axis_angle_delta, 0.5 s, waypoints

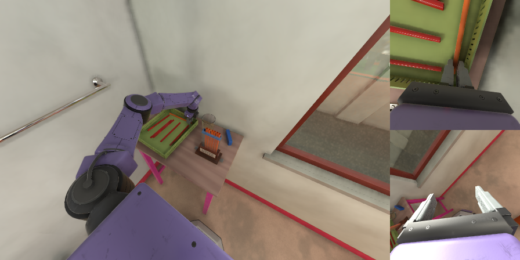R 299 -479 293, 58 -6 -81, -46 -84 -27, 94. L 612 440 20, 3 21 -98, 100 6 4, 13. Base. Head 35 49. Camera 114 45 657, 54 38 -75, 57 -82 0

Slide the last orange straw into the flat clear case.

right position: 0.0 0.0 0.0
left position: -0.1 -0.1 -0.1; gripper: 0.9
base: 0.0 0.0 0.0
